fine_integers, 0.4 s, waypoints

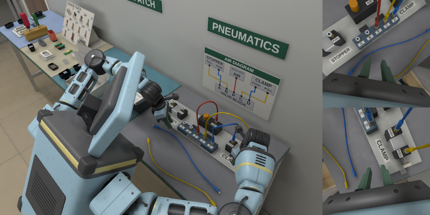R 547 -362 107, 5 29 -96, 98 -20 -1, 27. L 486 -23 133, 22 -27 -94, -75 -66 2, 27. Base. Camera -73 -647 1035, 46 56 -69, 73 -68 -7
54668,-36207,10703,-22720,-18504,-3335,2735,48587,-2263,13255,26829,-12035,4722,2733,0,0,0

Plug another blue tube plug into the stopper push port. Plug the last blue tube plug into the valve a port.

47807,-33151,9395,-24495,-20695,1216,2735,49280,2340,11353,27002,-16581,-1038,2733,-3,0,0
